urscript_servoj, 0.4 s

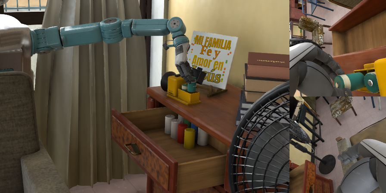R joints 117 38 -47 141 -100 91 -16, 421 -32 464, 21 91 -35, 83 -36 -42, 96, tips 15 -12 123, 21 106 124, 4 106 125. L joints -46 115 54 27 137 -68 -104, 580 704 278, 30 42 -85, -68 72 12, 26, tips 15 -26 124, 21 -66 125, 4 -66 125. Torso joints 135. Camera 1929 -276 721, -83 47 -30, 49 87 2
servoj([2.0349, 0.6719, -0.8167, 2.4649, -1.7524, 1.5965, -0.2877]) # right
rq_move(0) # right
set_thumb([0.015, -0.012, 0.123]) # right
set_index([0.021, 0.106, 0.124]) # right
set_middle([0.004, 0.106, 0.125]) # right
servoj([-0.7988, 2.0083, 0.9498, 0.4745, 2.3902, -1.1951, -1.8201]) # left
rq_move(187) # left
set_thumb([0.015, -0.026, 0.124]) # left
set_index([0.021, -0.066, 0.125]) # left
set_middle([0.004, -0.066, 0.125]) # left
set_torso([0.135])

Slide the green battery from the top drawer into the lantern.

servoj([-0.8120, 1.9908, 0.9507, 0.5037, 2.3934, -1.1680, -1.8197]) # left
rq_move(227) # left
set_thumb([0.016, -0.042, 0.120]) # left
set_index([0.020, -0.056, 0.122]) # left
set_middle([0.004, -0.060, 0.123]) # left
